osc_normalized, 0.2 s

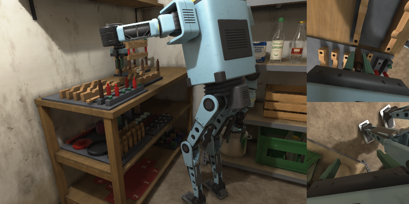R -26 -262 396, 6 14 -99, 30 94 15, 110. L 449 390 981, 0 0 -100, -88 -47 0, 21. Base. Camera -788 950 1172, 79 -52 -32, -56 -83 -4

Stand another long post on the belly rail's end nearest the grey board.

[0.000, 0.000, 0.000, 0.000, 0.000, 0.000, -1.00, 0.091, -0.059, -0.007, 0.000, 0.000, 0.000, 0.99, 0.000, 0.000, 0.000]
